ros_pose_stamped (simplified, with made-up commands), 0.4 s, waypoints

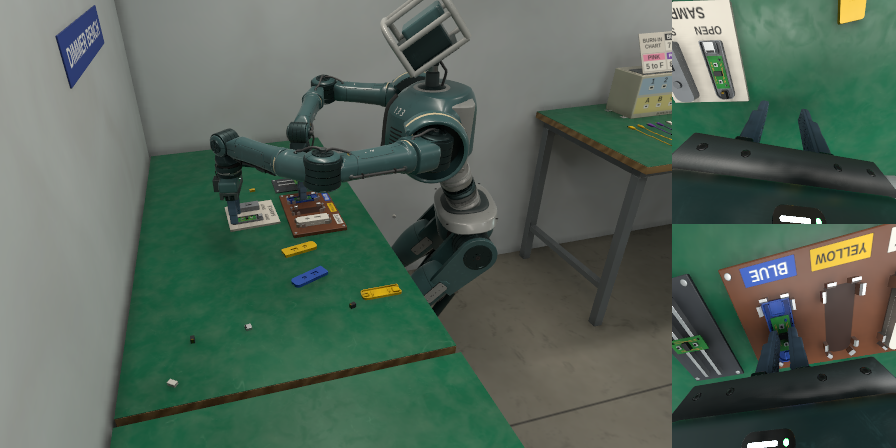R 413 -18 832, 1 -1 -100, -29 96 -1, 13. L 573 222 893, 0 0 -100, -8 100 0, 43. Base. Camera 247 1426 1560, 4 -86 -50, -100 -3 -2
right_pose: {position: {x: 0.4130, y: -0.0184, z: 0.8316}, orientation: {x: -0.148, y: 0.989, z: -0.003, w: 0.003}}
right_gripper: {position: 0.0134}
left_pose: {position: {x: 0.5731, y: 0.2221, z: 0.8931}, orientation: {x: -0.038, y: 0.999, z: -0.001, w: 0.001}}
left_gripper: {position: 0.0429}
base: {forward: 0.0000, left: 0.0000, turn_left: 0.000}

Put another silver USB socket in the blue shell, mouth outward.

right_pose: {position: {x: 0.4132, y: -0.0191, z: 0.8358}, orientation: {x: -0.142, y: 0.990, z: -0.001, w: 0.003}}
right_gripper: {position: 0.0270}
left_pose: {position: {x: 0.5729, y: 0.2219, z: 0.8930}, orientation: {x: -0.038, y: 0.999, z: -0.001, w: 0.001}}
